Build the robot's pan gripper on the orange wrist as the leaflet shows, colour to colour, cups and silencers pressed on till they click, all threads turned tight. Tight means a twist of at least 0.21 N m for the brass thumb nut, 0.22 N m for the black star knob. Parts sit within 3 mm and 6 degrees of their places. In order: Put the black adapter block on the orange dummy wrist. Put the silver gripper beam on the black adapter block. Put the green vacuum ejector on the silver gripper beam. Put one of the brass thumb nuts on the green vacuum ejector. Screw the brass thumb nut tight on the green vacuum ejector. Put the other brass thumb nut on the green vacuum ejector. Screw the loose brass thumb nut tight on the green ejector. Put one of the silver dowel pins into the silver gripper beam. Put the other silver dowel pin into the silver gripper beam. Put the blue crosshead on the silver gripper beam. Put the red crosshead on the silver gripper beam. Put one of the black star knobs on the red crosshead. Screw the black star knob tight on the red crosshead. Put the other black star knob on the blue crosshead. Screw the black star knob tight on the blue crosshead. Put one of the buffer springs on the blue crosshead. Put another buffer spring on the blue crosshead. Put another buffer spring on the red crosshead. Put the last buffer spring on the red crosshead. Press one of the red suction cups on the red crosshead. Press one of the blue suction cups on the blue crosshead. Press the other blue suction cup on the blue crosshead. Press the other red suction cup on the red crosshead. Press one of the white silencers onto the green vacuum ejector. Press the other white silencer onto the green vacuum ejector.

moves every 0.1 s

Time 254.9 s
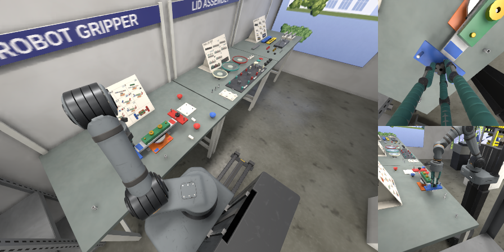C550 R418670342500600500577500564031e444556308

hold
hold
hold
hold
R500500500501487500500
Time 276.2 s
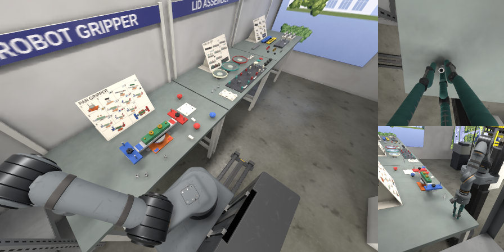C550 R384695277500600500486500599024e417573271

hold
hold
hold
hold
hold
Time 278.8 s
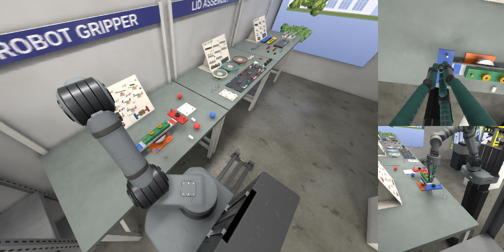C550 R408656346500600499486500599015e443553309

R501499502
hold
hold
hold
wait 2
R496503509
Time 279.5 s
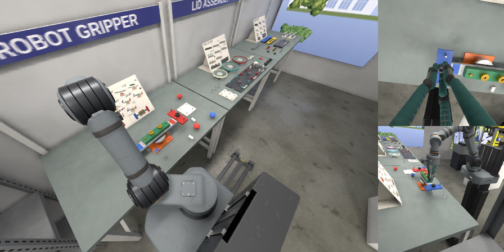C550 R408656346500600500486500599015e443553309

R493506518500500499500
R493509517
R496509510
R498507503
R500506500
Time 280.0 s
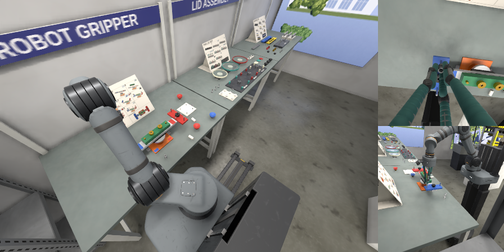C550 R406660352501600499486501599015e440557315

R500506500
R500505500
R500503500
hold
hold
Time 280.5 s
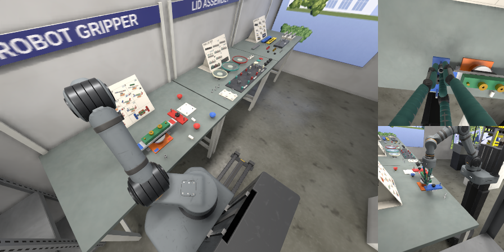C550 R406662352500600500486500599015e439557316

R500508500
R500515500
R500516500
R500513500
R501510500
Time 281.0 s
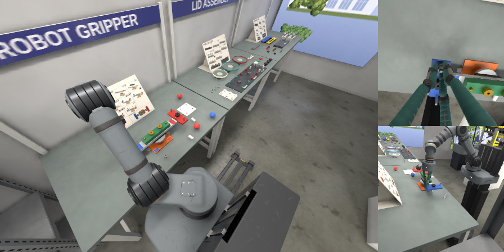C550 R406669352501600500486500599015e437560318

R500507500500499500500
hold
hold
R500502500500500500511
hold
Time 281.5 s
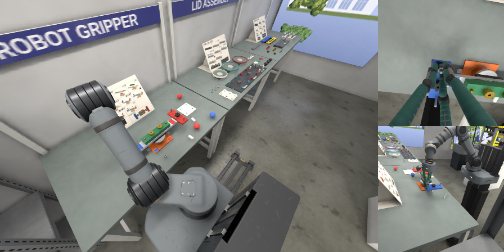C550 R406670352500600500485500599019e437560318

hold
hold
R500500500
hold
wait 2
R500486500
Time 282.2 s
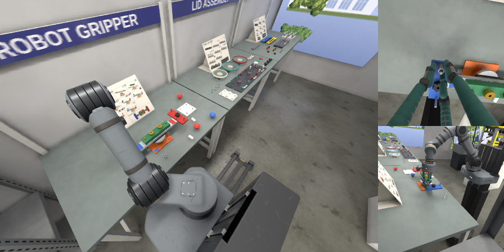C550 R406670352500600500485500599026e437561318

R499473498500500500503
R497467488500498500500
R495470476500494500500
R490483463500491500500
R487496454500490499500
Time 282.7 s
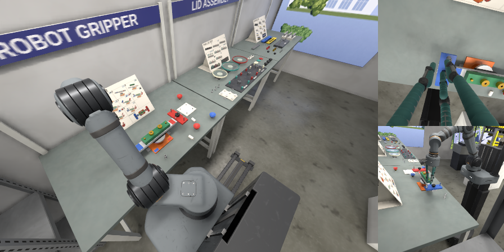C550 R403656343499600500478500597029e440554308

R486501450499489499500
R487501451499488500500
R487501452500488500500
R487501451500489500500
R487501450500489500500
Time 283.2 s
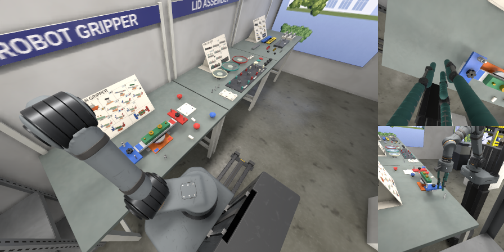C550 R396657316500600500457500590029e439551291

R487501450499489500500
R487501452499489500500
R487501451500488500500e495503471
R486501451500488500500e495504471
R487501450500489500500e494503474
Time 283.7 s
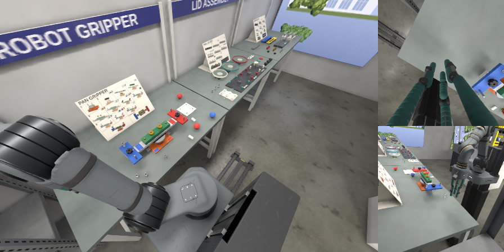C550 R389657289500600501439500579029e437552276

R487501452499489500500e494503475
R488501456499489501500e495504477
R491501464499492501500
R494501475500495500500
R496500488500497500500
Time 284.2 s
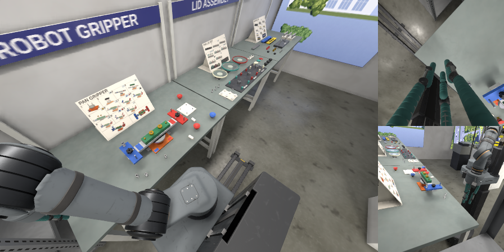C550 R384658268500600501426500568029e434554265

R498500497
hold
hold
hold
hold
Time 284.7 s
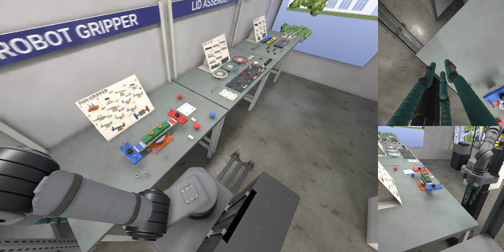C550 R383658267500600500426500567029e434554264

B500495500
B500486500
B501475500
B501465500
B501456500
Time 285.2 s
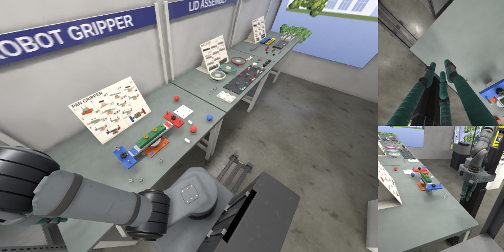C550 R383658267500600501426500567029e432554262

B502449500
B502443500
B502438500
B503435500
B502434501
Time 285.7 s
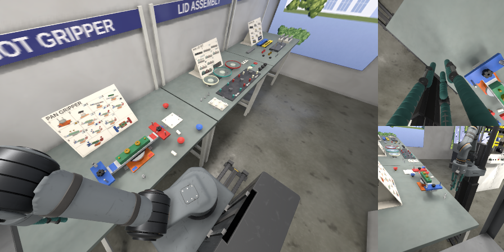C550 R383658267500600500426500567029e431554261

B502434501
B503435500
B502437500
B501443500
B502450500
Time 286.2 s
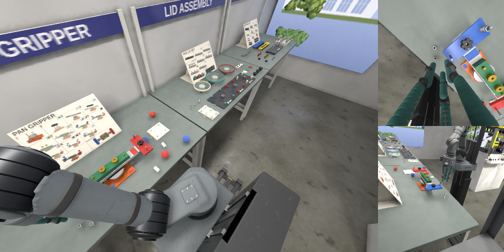C550 R383658267500600500426500567029e431554262

B502456500
B501465500
B501474500
B500484500
B500493500
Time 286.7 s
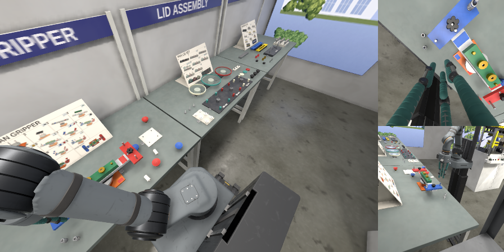C550 R383658267500600500426500567029e433554264

hold
hold
hold
hold
hold
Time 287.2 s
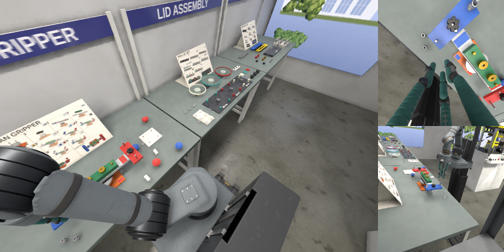C550 R383658267500600500426500567029e433554264

hold
hold
hold
R491496490
R480493478
R471495468
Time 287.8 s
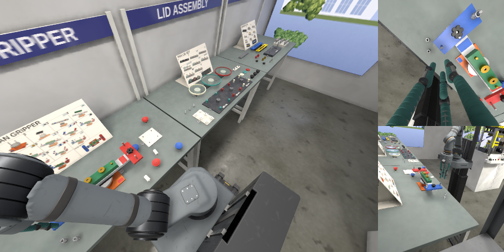C550 R377656261500600500426500567029e431555262

R468500464
R472516469
R478534476
R484544483499500501500
R489545489
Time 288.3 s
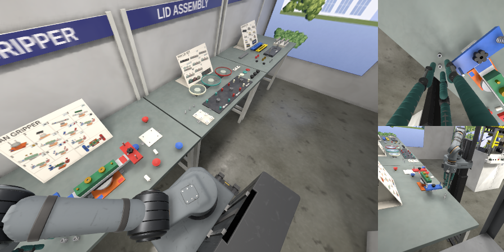C550 R365670247501600501426501567029e418569254

R495540495
R498532498
R499522500
R500514501
R500506501
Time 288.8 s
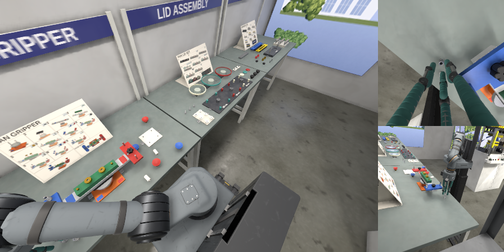C550 R364684246501600500426500567029e412577253

hold
R500500500
hold
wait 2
R502508501
R503516501
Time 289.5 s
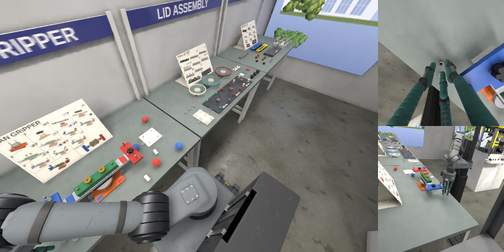C550 R364685246500600500426500567029e412577253

R502519500
R501518500
R500516500
R500514500
hold
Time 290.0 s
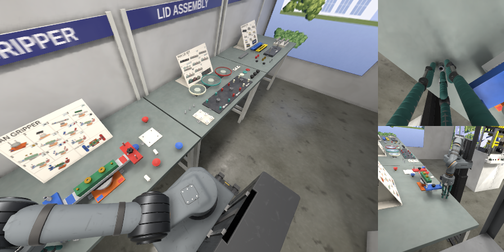C550 R365694246500600500426500567029e409583252

R500502500
hold
R500500500500500500478
hold
hold
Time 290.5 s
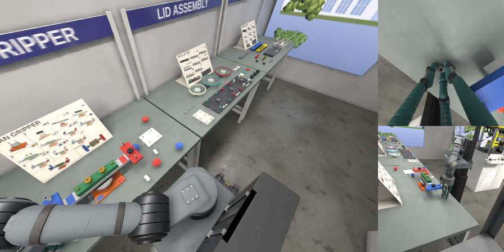C550 R365695246500600500426500567025e409583252

hold
hold
hold
hold
hold
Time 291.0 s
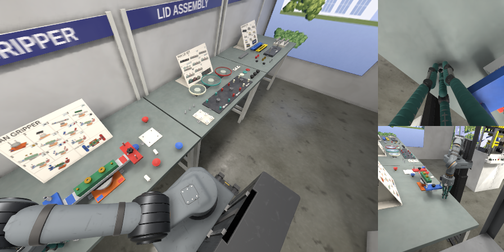C550 R365695246500600500426500567015e409583252

hold
hold
R500486500
R500470500
R501458501
R501451502
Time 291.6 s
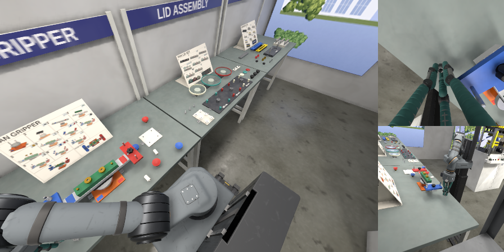C550 R365686246500600500426500567015e413576253

R502449506
R504451512
R506455518
R507461523
R508475526
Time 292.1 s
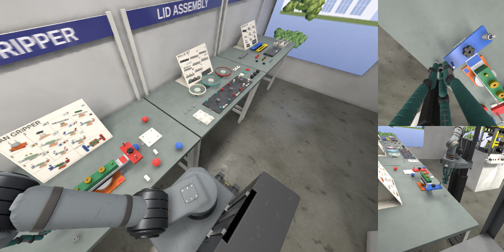C550 R367658254499600500426499567015e422563259

R508488526
R506497519
R504500513
hold
R500500502
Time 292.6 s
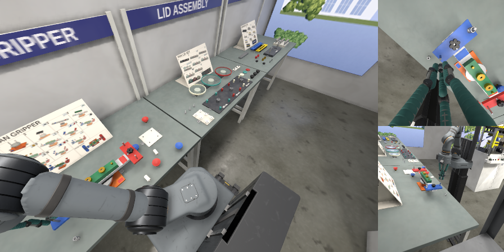C550 R370655263500600500426500567015e425559264

hold
hold
hold
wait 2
R494504498
R489508496
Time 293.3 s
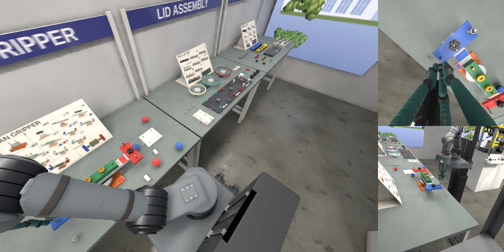C550 R368656262500600500426500567015e423560264

R491509497
R496508499
R500506500
R501505500
R500505500
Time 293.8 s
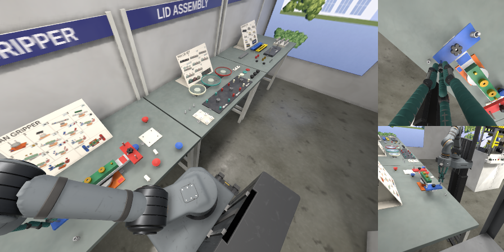C550 R367660262500600500426500567015e421563263

R499505500
hold
hold
hold
R500508500
R500515500
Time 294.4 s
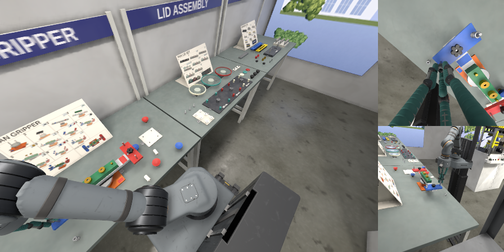C550 R367662262500600500426500567015e420564263

R500516500
R500513500
R501510500
R500507500
R500504500
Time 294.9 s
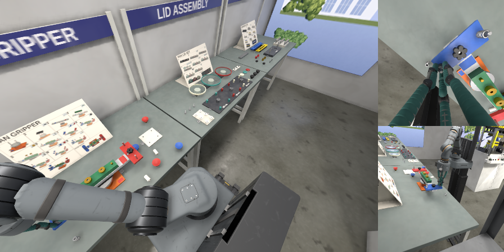C550 R367669262500600500426500567015e418566263

hold
hold
R500502500500500499511
hold
hold
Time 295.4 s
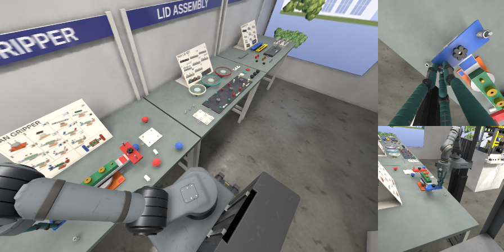C550 R367670262501600500426500567020e418567263

hold
hold
hold
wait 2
R500485500
R502470498500500500503
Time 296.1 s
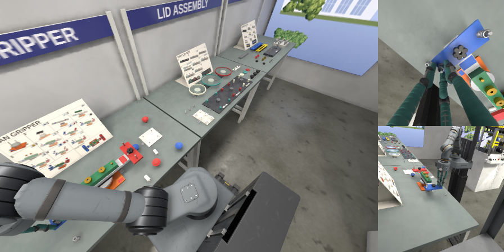C550 R367667262501600500426500567026e419566263

R510467489
R518475478500500500500
R520500472
R519527475500500500500e506502480
R512543484
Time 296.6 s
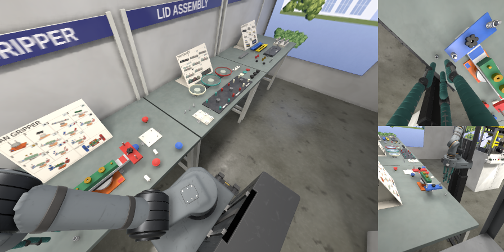C550 R375663251500600500426500567029e426560256

R507546491
R504540496
R503532496
R502522497
R501514498
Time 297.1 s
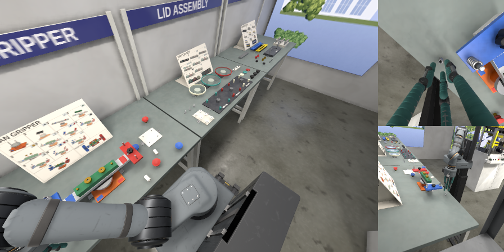C550 R378682248500600500426500567029e420568253

R500506500
hold
hold
hold
hold
R500509500
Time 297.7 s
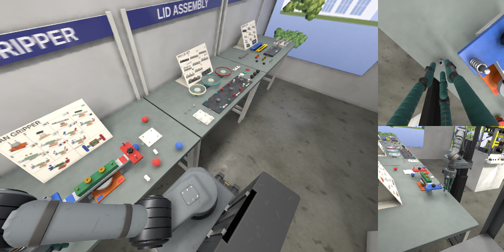C550 R378684248500600500426500567029e419569253

R501517500
R500519500
R500517500
R500515500
R500513500
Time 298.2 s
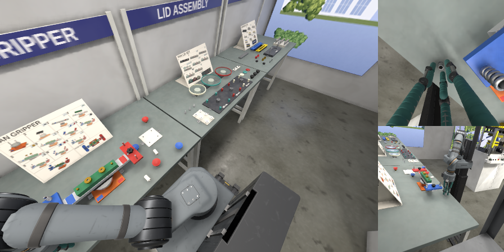C550 R378693248500600500426500567029e416574252

R500508500
hold
hold
R500499500500500500479
R500500500
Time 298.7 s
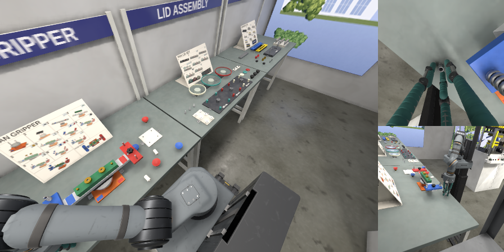C550 R378695248500600500426500567027e415575252

hold
hold
hold
hold
hold
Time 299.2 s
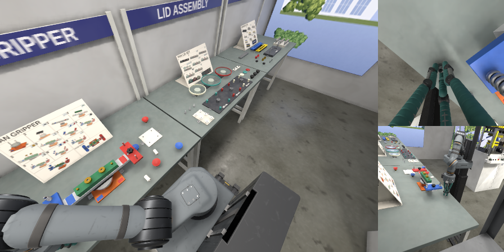C550 R378695248500600500426500567015e415575252

hold
hold
hold
R503487506
R508475513
R518474526
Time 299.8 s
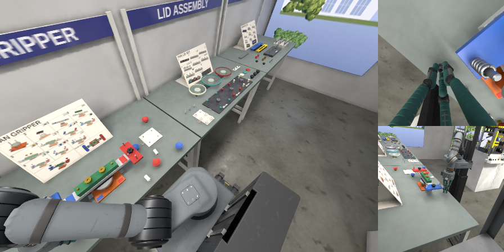C550 R380690251499600500426500567015e418571254

R525478538
R528481542
R529482543
R529482543
R529481544
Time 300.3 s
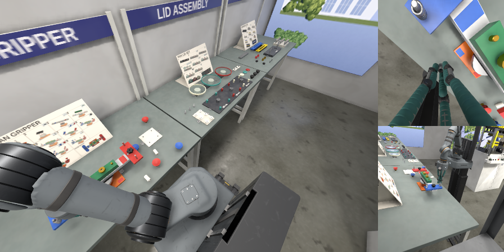C550 R396678275499600500426499567015e430557268

R529481544
R529482543
R529482543
R529481544
R529481544
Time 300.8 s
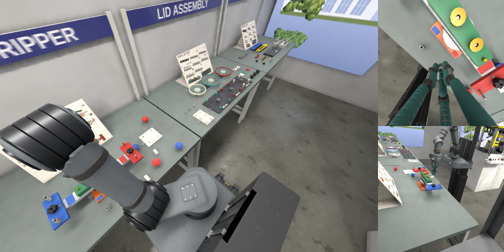C550 R411667298499600500426499567015e444548281

R528482544
R529481544
R529482543
R528483542
R526485541
